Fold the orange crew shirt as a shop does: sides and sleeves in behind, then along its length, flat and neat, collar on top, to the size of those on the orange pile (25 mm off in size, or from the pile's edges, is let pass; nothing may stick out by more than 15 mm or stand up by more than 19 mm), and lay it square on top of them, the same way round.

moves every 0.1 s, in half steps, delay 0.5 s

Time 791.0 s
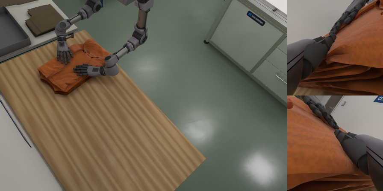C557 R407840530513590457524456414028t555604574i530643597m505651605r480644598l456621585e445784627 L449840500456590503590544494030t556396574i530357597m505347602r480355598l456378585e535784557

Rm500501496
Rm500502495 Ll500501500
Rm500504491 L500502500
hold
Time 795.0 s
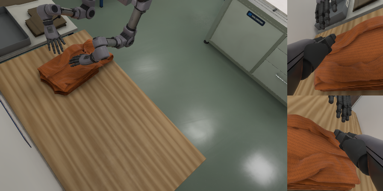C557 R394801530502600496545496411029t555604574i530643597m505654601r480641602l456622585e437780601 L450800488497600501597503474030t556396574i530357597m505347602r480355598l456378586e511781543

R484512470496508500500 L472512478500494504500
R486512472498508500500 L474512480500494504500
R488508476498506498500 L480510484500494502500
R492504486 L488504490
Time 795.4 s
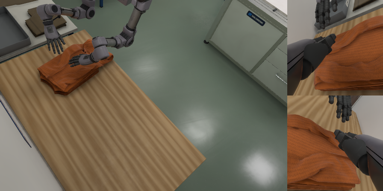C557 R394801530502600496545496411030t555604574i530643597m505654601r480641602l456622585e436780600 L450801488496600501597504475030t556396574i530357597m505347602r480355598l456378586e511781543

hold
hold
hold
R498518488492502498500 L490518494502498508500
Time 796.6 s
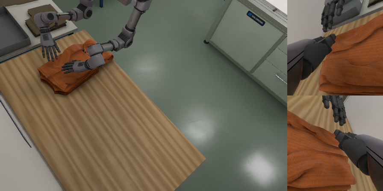C557 R388811516506599484535483408030t555604574i530643597m505654601r480642602l456622585e431779600 L438811480484599502597516484030t556396574i530357597m505347602r480355598l456378586e510780539

R494544472484506496500 L476542486502496518500
R494542472484506496500 L476542486500494518500
R494538474484506496500 L476540486500494516500
R496530486490504496500 L486530492500496510500
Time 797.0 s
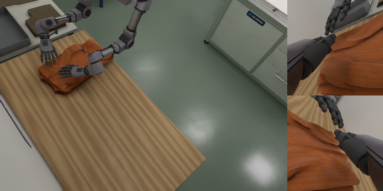C557 R387820510510596472530471409030t555604574i530643597m505654601r480642602l456622585e428779601 L431820477471596503595529489030t556396574i530357597m505347602r480355598l456378586e512780537

R498520496 L496518498
R500518500 L500516500
R500518500 L500520500
R500520500 L500520500
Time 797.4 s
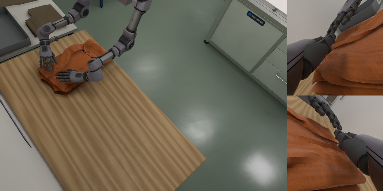C557 R386829504512592462526460412030t555604574i530643597m505654601r480642602l456622585e426778600 L426828474460592503591540492030t556396574i530357597m505347602r480355598l456378586e512779533

R500522502 L500520500
R500522502 L502522500
R500520500 L500520500
R500518498 L500518500
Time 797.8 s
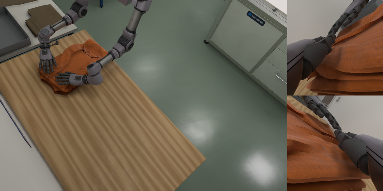C557 R385835502513590458524456414030t555604574i530643597m505654601r480642602l456622585e423777598 L424834473456590503590544494030t556396574i530357597m505347602r480355598l456378586e510778531

R500514500 L500514500
R500508502r500503496 L500508500
Rr500500499 Lt500500501
Rm500500501r500500499
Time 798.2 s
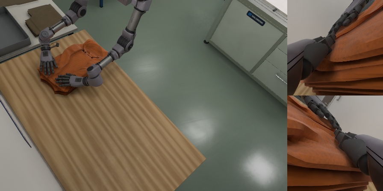C557 R385839502512590458524456414030t555604574i530643597m505654601r480642601l456622585e421776597 L424839473456590503590544494030t556396574i530357597m505347602r480355598l456378586e510778529

Rr500500498
Rr500500497
Rm500498502r500501497
Rm500499501r500502494
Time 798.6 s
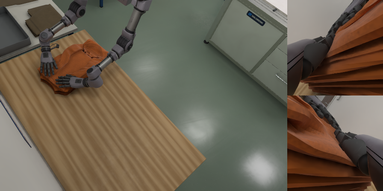C557 R385841502512589457524455414030t555604574i530643597m505654601r480643599l456622585e420776596 L424841473456590502590544494030t556396574i530357597m505347602r480355598l456378586e509777528

Rm500499500
Rr500501499 Lt500500499
Rt501501499r500502500
Lt499499499
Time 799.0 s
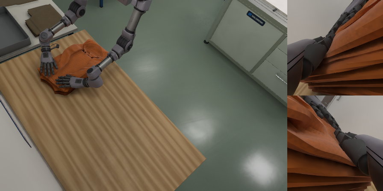C557 R385841502512589457524455414030t555604574i530643597m505654602r480644598l456622585e420776596 L424841473456590502589544494030t556396575i530357597m505347602r480355597l456378586e509777528

Rr500498504
Rm500499501
Rt499500501
Lt500500501
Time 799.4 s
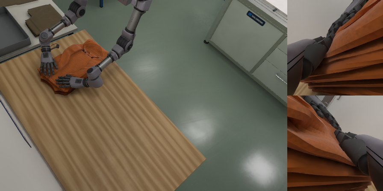C557 R385841502512590458524456414030t555604574i530643597m505654601r480646594l456622585e420776596 L424841473456590502590544494029t555396574i530357597m505347602r480355597l456378586e509777528

Rt500500501m500499502
Rt501499500i500499501 Lt501501501
R500496500 L500496500
R500484500t498500500r500499501 L500484500
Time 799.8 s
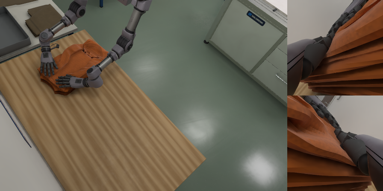C557 R385841502512590457524456414029t556604574i530643597m505653601r480645597l456622585e420776596 L424841473456590502590544494029t555395574i530357597m505347602r480355597l456378586e509777528

R500474500t498501500 L500474500t499500500
R500472500m500500499 L500470500
R500470498i500501499m500501499r500500499 L500468500
R500468498 L500470500
R500468502500498502500 L500470500500502498500
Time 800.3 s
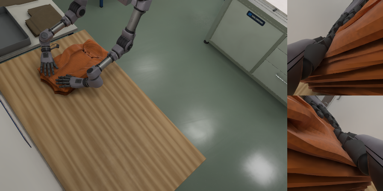C557 R385841502512590457524456414030t558603574i530643597m505653602r480645597l456622585e421776597 L424841473456590502590544494030t556396575i530357597m505347602r480355597l456378586e509777529

R496472506504492502500t499500500 L504470498500508496500
R494470508508488504500 L506466496498512494500
R490462508508484506500 L508462492496516490500
R492458512510480506500 L510458494496518488500
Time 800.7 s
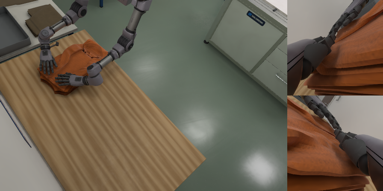C557 R385834502512590458524456414029t556604574i530643597m505653602r480644598l456622585e423777598 L424834473456590502590544494030t555396575i530357597m505347602r480355598l456378586e511779531

R490452514512478506500 L510454494496522486500
R490450514512478506500 L510450492496522486500
R490448514512478506500 L512448492496522486500
R490448516514478506500 L512448494498524486500
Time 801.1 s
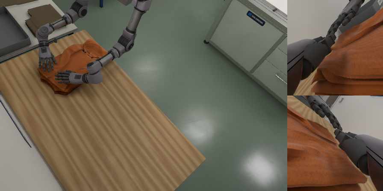C557 R384827503512592462531460414030t555604574i530644597m505654602r480644597l456622585e422777598 L425827473460591504591541487030t555396575i530357597m505347602r480355598l456378586e510778530

R490448516514476506500 L510448494498524486500
R490450512512478508500 L510450492496522486500
R492452512512480506500 L510454494496520486500
R494458512512480504500 L510458496498518488500
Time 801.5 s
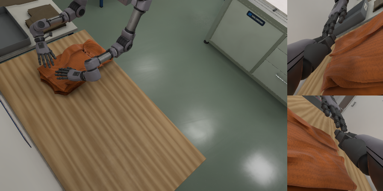C557 R382817507513595472547469417030t555604574i530644597m505654602r480644597l456622585e418775595 L428817471470595506591531471030t555396575i530357597m505347602r480355598l456378586e507775525

R494466510508484504500 L506466496498516490500
R494474508506488504500 L504474496498512492500
R498488504 L504486500500506496500
R500496500502498500500 L502496500
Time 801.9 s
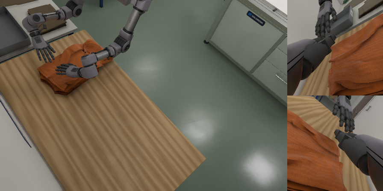C557 R380806511511598483561479424030t555604574i530644597m505654602r480644597l456622585e414771591 L431806470481598507587520455030t555396575i530357597m505347602r480355598l456378586e502771519

hold
hold
Lt502501500i500501501
Lt516514508i499508508m500504504r500501501
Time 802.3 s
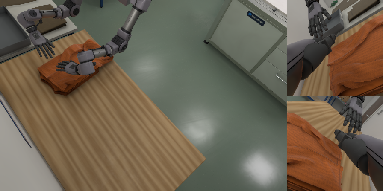C557 R379799513510599489570486430030t555604574i530644597m505654602r480644597l456622585e412768588 L433799469488599507583514446030t555396575i530357597m505347602r480355598l456378586e499768516

Lt523541526i498520518m500518514r501509509l501502502
Lt507571542i497528522m500532519r502517514l501505506
Lt466589543i497528519m500534516r503529520l503512512
Lt445578525i498517510m500526510r503527515l504518515
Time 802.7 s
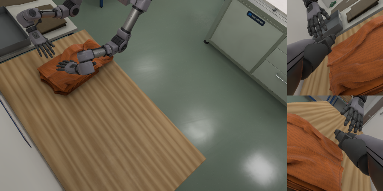C557 R379799513510599490570486430030t555604574i530644597m505654602r480644597l456622585e411768587 L433799469488599507583514446030t555396575i530357597m505347602r480355598l456378586e499768516

Lt454549507i499511505m500517504r502519509l503514511
Lt476524498m500509502r501510503
Lt487508498l501503502
Rt502499501i500499502 Ll500501501
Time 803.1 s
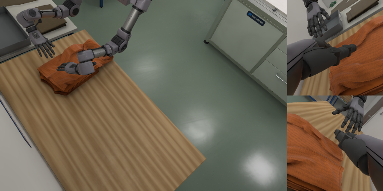C557 R379799513510599490570486430030t555604574i530644597m505654602r480644597l456622585e411768587 L433799469488599507583514446067t567462616i527384619m505377621r482373612l457383592e499768516

Rt516486509i499492509m500495505r500499502
Rt523459526i497479519m500482514r501492509l500498503
Rt506429542i497471522m500466520r502482516l502493509
Rt466411542i497473517m500465516r503470520l503486514
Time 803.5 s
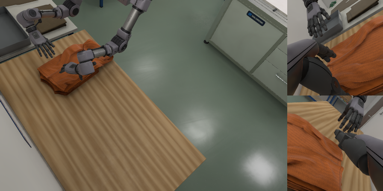C557 R379799513510599490570486430030t555604574i530644597m505654602r480644597l456622585e411768587 L433799469488599507583514446096t520511623i526394624m505394625r484393621l460397603e499768516

Rt445423525i498481510m500474509r502477514l504484514
Rt453456509m500485504r502483508l502490508
Rt476477498m500493501r501490503l501494504
Rt487490498l501497502
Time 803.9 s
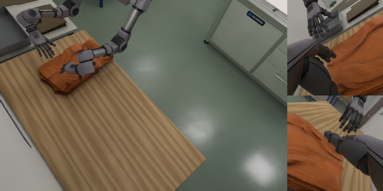C557 R379799513510599490570486430047t577567599i528625614m505635616r481636606l456620588e411768587 L433799469488599507583514446096t515512623i526395624m505394625r484393621l460399604e499768516

Rm500499500 B498500500
B488500500
B473500500
B459500500
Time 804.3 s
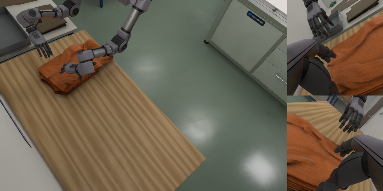C557 R379799513510599490570486430096t522494625i526606624m505608626r484610621l460605602e411768587 L433799469488599507583514446096t515512623i526395624m505394625r484393621l460399604e499768516

B449500500
B444500501
B445500501
B451500500
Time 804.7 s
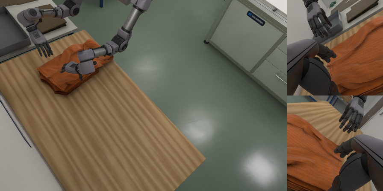C557 R381799515510599490570486430096t515488623i526606624m505607625r484607621l460603603e413768589 L434799471488599507583514446096t515512623i526395624m505394625r484393621l460399604e500768518

B462500500
B476500500
B492500500
hold
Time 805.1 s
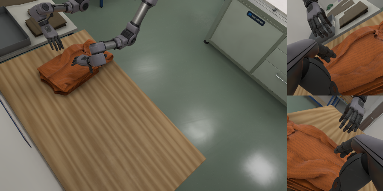C557 R398800535510599490570486430096t515488623i526606624m505607625r484607621l460602603e430768609 L451799492488599508583514446096t515512623i526395624m505394625r484393621l460399604e517768538

hold
hold
hold
hold
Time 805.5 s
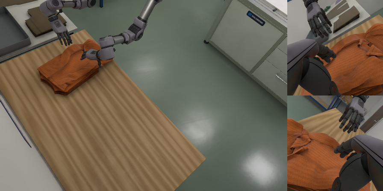C557 R405800545510599490570486430096t515488623i526606624m505607625r484607621l460602603e437768618 L459800501488599508583514446096t515512623i526395624m505394625r484393621l460399604e525768547

hold
hold
hold
hold
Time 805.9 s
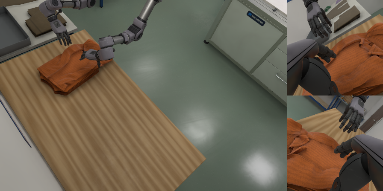C557 R404799544510599490570486430096t515488623i526606624m505607625r484607621l460602603e437768618 L458799500488599507583514446096t515512623i526395624m505394625r484393621l460399604e524768547

hold
hold
hold
hold
hold
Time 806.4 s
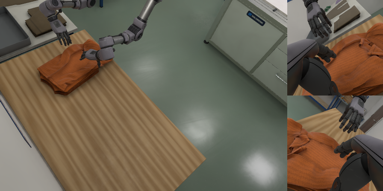C557 R404799544510599490570486430096t515488623i526606624m505607625r484607621l460602603e437768618 L458799500488599507583514446096t515512623i526395624m505394625r484393621l460399604e524768547

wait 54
B494500500
B481500500
B467500500
B461500500
B468500500
B483500500
hold
hold
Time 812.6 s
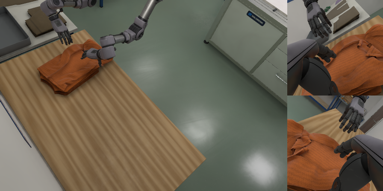C557 R409799549510599490570486430096t515488623i526606624m505607625r484607621l460602603e441768624 L463799505488599507583514446096t515512623i526395624m505394625r484393621l460399604e529768553

hold
hold
hold
hold
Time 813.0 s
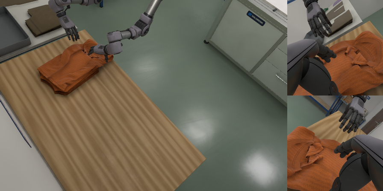C557 R415800557510599490570486430096t515488623i526606624m505607625r484607621l460602603e447768631 L469799513488599507583514446096t515512623i526395624m505394625r484393621l460399604e535768560

hold
hold
hold
hold
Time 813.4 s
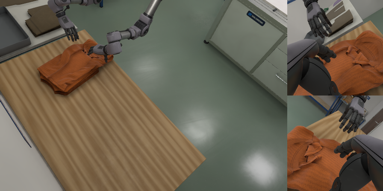C557 R415799556510599490570486430096t515488623i526606624m505607625r484607621l460602603e447768631 L468799513488599507583514446096t515512623i526395624m505394625r484393621l460399604e535768560

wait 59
B497500500
B487500500
B472500500
B463500500
B464500500
B476500500
hold
hold
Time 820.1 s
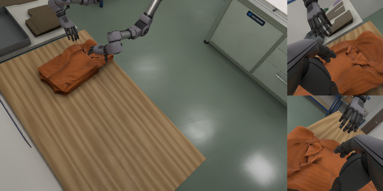C557 R416799558510599490570486430096t515488623i526606624m505607625r484607621l460602603e451768635 L470799515488599507583514446096t515512623i526395624m505394625r484393621l460399604e538768564

hold
hold
hold
hold
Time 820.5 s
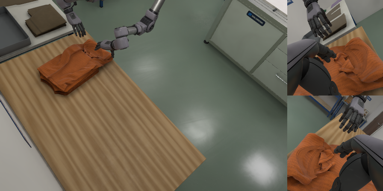C557 R426800570510599490570486430096t515488623i526606624m505607625r484607621l460602603e458768644 L480800526488599508583514446096t515512623i526395624m505394625r484393621l460399604e545768573

hold
hold
hold
hold
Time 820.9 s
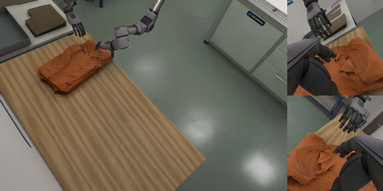C557 R425800569510599490570486430096t515488623i526606624m505607625r484607621l460602603e457768643 L479799525488599507583514446096t515512623i526395624m505394625r484393621l460399604e545768572

hold
hold
hold
hold
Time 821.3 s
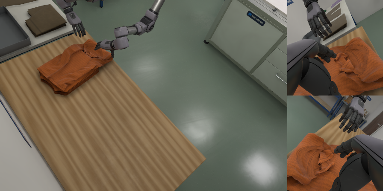C557 R425799569510599490570486430096t515488623i526606624m505607625r484607621l460602603e457768643 L479799525488599507583514446096t515512623i526395624m505394625r484393621l460399604e545768572

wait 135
R500508506494502496500t500506502i500495502m500498500r500497501l500499501 L504508504504498508500t500499500i500504501m500501500r500503501l500501501
R502516512488506490500t500509502i499492502m500495500r501494501l501496502 L510516506506494514500t500496501i499508501m500505500r501506501l501504502
R502520516486508488500t500512501i499489501m500492500r501491500l501494503 L514520510508492516500t500493501i499510501m500508500r501509500l501506503
R502520514484508488500t500512500i499489500m500490500r501490500l502493504 L512520510510492518500t500490501i499510500m500510500r501510500l502507503
R500518512484506488500t500510499i499491499m500489500r501489500 L512518508508494518500t500489501i499510500m500511500r501511500l501507503
R502518512484506488500t500509500i499492500m500489500r501489500l501494503 L512520508508494518500t500489500i499510500m500511500r501511500l502508503
R502520512486508488500t500509500i499491500m500489500r501489500l501494502 L510520508508494518500t500489500i499511500m500511500r501511500l502508502
R500520514484508488500t500510500i499490500m500489500r501489500l502492501 L512520508508492518500t500489500i499511500m500511500r501511500l502509501
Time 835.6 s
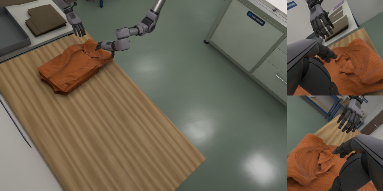C557 R425802570514598484567479429092t515494625i525599626m505603625r484603622l461600604e456771649 L480801526481598510583521449096t515510624i525401626m505397625r484398622l461401605e551771573

R502520512484508488500t500505500i499490500m500489500r501489500l502491501 L512520508508492516500t500489500i499505500m500511500r501511500l502509500
R502520514486508488500t500503500i500496500m500495500r500495500l502490500 L512520508508494516500t500491500i500504500m500505500r500505500l501504500
R502520512486506488500t500503500i500496500m500495500r500496500l501495500 L510520508508494518500t500497500i500503500m500505500r500504500l501504500
R502520512484506488500m500496500r500498500l501496500 L512520508508492518500t500497500m500503500r500502500l501504500
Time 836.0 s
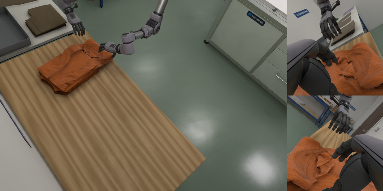C557 R426805572521594472561465429066t515507624i524587626m505590625r485589622l463591608e455774658 L482805528468594515582535455069t515496625i524414626m505410625r485411622l463410609e560774574

R502520512484508488500t500503500l501497500 L512520508508492518500i500502500m500502500
R502520514486508488500t500505499i500496499 L512520508508494518500t500489498i500506499m500503499
R502518512484506488500t500501500i500500499l500499500 L510520508508494518500t499500500i500501500m500501500
R500520512484506488500i500501500 L510520508508494516500t500501500i500499500
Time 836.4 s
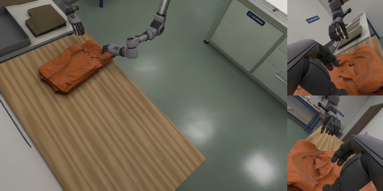C557 R427810575528588461553452430049t515514624i523577626m505579626r486578622l465580609e454775666 L484809530456588519579548462047t515484625i523422626m505421626r486422622l465420609e568776576

R502520514486508488500 L510520510508494516500
R504520512486508490500 L510520510508494516500
R504522506492504494500 L506520508506496510500
R506522500 L498522506
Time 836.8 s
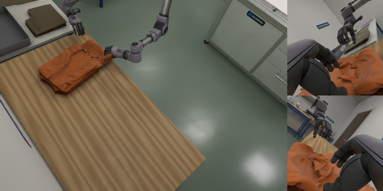C557 R427813577532581451546441433042t515518624i523575625m505575626r487576622l466576609e454776671 L486813532445581521574559469041t515481624i523426625m505424625r487424622l466424609e573777577

R506522496 L492524504
R506528496 L492528506
R508530496 L494530508
R508530496 L494530508
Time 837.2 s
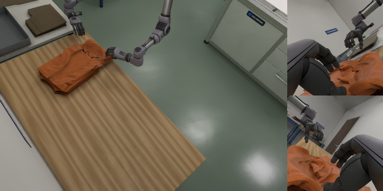C557 R428818579536571439536430439042t515518624i523576625m505575626r487576622l466576609e454776675 L488817534434571523567570477042t515481624i523425625m505425625r487424622l466424609e578778578

R506526496 L496526506
R506520498 L496520504
R504512500 L498512504
hold
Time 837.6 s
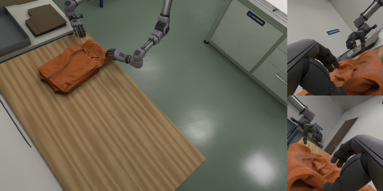C557 R429823579536571439536429439042t515518624i523576625m505575626r487576622l466576609e454776672 L486823536433571523567571477042t515481624i523425625m505425625r487424622l466424609e574778578

hold
hold
hold
hold
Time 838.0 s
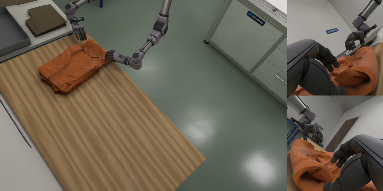C557 R431828578536571439536429439042t515518624i523576625m505575626r487576622l466576609e454776670 L485828537433571523567571477042t515481624i523425625m505425625r487424622l466424609e572777578

R504500496498500500500 L494500502500500502500
R508500490 L490500506
R512500486498500498500 L486500508500500502500
R512500486498500498500 L486502510502500502500
R514502486498500498500 L484500510502500504500
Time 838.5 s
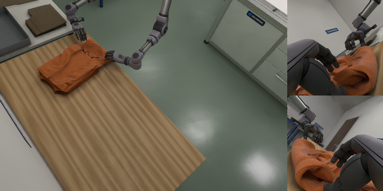C557 R431829578536571439536429439042t515518624i523576625m505575626r487576622l466576609e454776669 L485828537433571523567571477042t515481624i523425625m505425625r487424622l466424609e572777578

R514502484496500498500 L482500512
R514500484 L482500512500500502500
R514500486498500498500 L482502512500500504500
R514502488498500498500 L486502508
